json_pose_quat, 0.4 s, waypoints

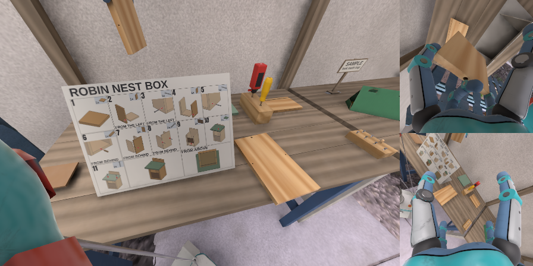R 398 -326 1435, 27 85 -46, 94 -34 -6, 126, tips 0 -73 123, 72 0 123, 0 72 123, -72 0 123. L 408 469 1271, -6 8 -99, 56 -82 -10, 67, tips 0 98 105, 63 0 123, 0 17 79, -64 0 124. Base. Head 35 42. Camera 145 48 1244, 61 43 -67, 57 -82 0
{"right": {"position": [0.398, -0.326, 1.435], "rotation": [0.322, -0.708, -0.477, -0.410], "gripper": 0.126, "thumb": [0.000, -0.073, 0.123], "index": [0.072, 0.000, 0.123], "middle": [0.000, 0.072, 0.123], "ring": [-0.072, 0.000, 0.123]}, "left": {"position": [0.408, 0.469, 1.271], "rotation": [0.048, -0.954, -0.297, 0.014], "gripper": 0.067, "thumb": [0.000, 0.098, 0.105], "index": [0.063, 0.000, 0.123], "middle": [0.000, 0.017, 0.079], "ring": [-0.064, 0.000, 0.124]}, "base": [0.000, 0.000, 0.000], "head": [0.612, 0.737]}

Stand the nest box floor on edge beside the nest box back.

{"right": {"position": [0.396, -0.327, 1.436], "rotation": [0.322, -0.707, -0.477, -0.410]}, "left": {"position": [0.408, 0.467, 1.271], "gripper": 0.068, "thumb": [0.000, 0.098, 0.106], "index": [0.042, 0.000, 0.125], "ring": [-0.040, 0.000, 0.126]}, "base": [-0.007, 0.006, -0.160], "head": [0.610, 0.737]}
